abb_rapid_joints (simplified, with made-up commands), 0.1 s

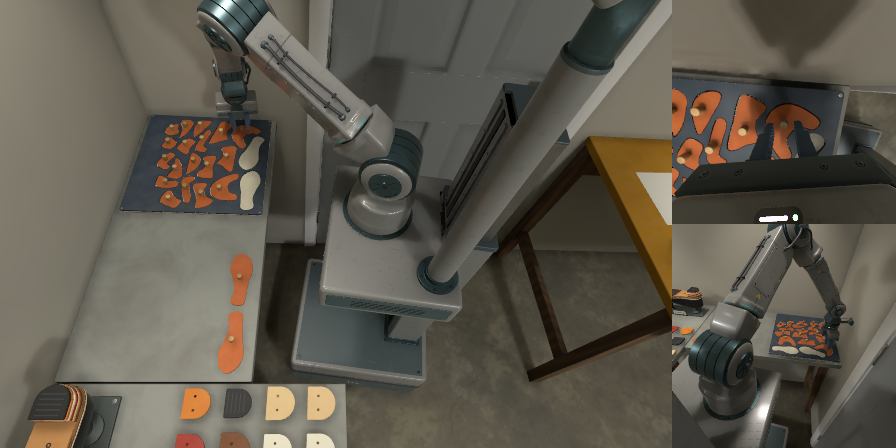R joints 10 50 -34 106 43 31 4, 475 -317 838, 3 -12 -99, -96 -28 0, 28. Torso joints 551. Base. Camera 159 539 1687, -1 -55 -84, -99 -11 8
MoveAbsJ [10.3,50.3,-33.5,105.6,42.8,30.8,3.9], v10, fine, tool0;
g_MoveTo 28.1;
Set_torso [551.4];
Set_base [0.0,0.0,0.0];

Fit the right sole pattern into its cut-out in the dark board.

MoveAbsJ [8.0,48.0,-35.5,107.1,41.5,32.3,6.0], v150, fine, tool0;
